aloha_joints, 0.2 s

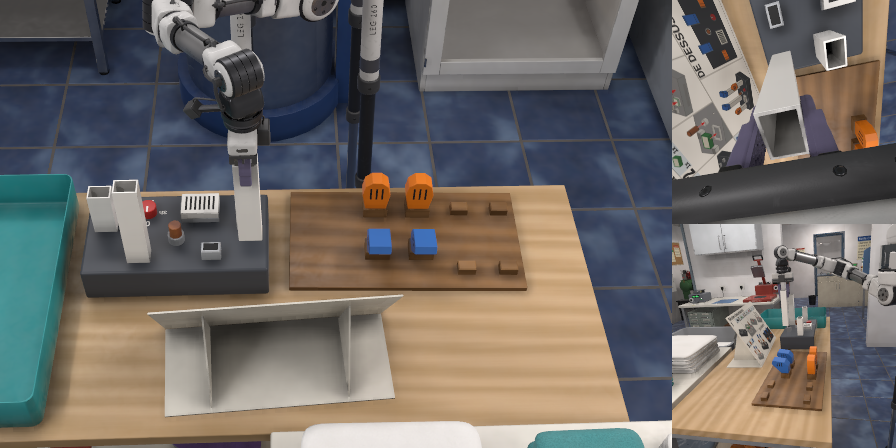R joints 59 106 -75 84 105 -106 -59, 763 -134 318, 1 0 -100, -100 2 -1, 31. Torso joints 684. Base. Camera 1937 -79 1541, -65 6 -76, 6 100 3
[1.026, 1.845, -1.301, 1.473, 1.829, -1.849, -1.031, 0.29, 0.684, 0.000, 0.000, 0.000]

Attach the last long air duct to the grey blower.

[1.085, 1.866, -1.339, 1.405, 1.831, -1.839, -1.172, 0.00, 0.685, 0.000, 0.000, 0.000]
